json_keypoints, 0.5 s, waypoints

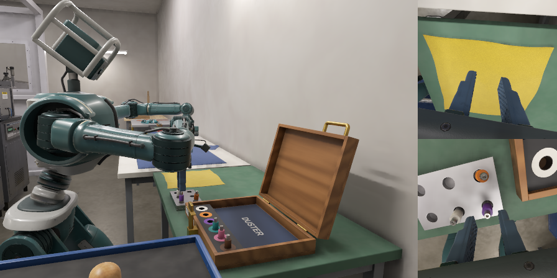R 371 -63 80, 0 0 -100, 12 -99 0, 30. L 435 398 113, -2 -25 -97, 100 -6 -1, 30. Base. Camera 307 -991 387, 17 97 -15, 99 -17 1
{"right": {"points": [370.8, -63.5, 200.2, 368.2, -38.6, 80.2, 374.1, -87.9, 80.1]}, "left": {"points": [437.7, 428.3, 228.7, 459.9, 396.4, 112.5, 409.7, 399.4, 112.9]}, "base": [0.0, 0.0, 0.000]}

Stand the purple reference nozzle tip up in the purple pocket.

{"right": {"points": [371.8, -64.7, 163.2, 369.2, -39.5, 43.3, 375.1, -88.8, 43.1]}, "left": {"points": [437.6, 428.3, 229.4, 460.0, 396.4, 113.2, 409.9, 399.5, 113.5]}}
